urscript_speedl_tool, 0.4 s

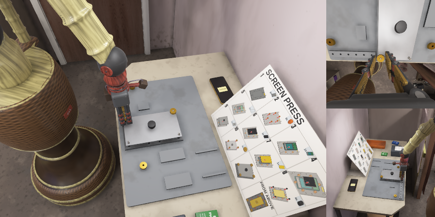R -132 715 465, 0 100 0, 26 0 -96, 31. Base. Camera 779, 1 82 58, 100 -2 0

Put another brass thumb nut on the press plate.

speedl(in_tool([0.003, -0.004, -0.041, 0.00, 0.00, -0.40]), a=5)
rq_move(185)
set_base([0.000, 0.000, 0.000])
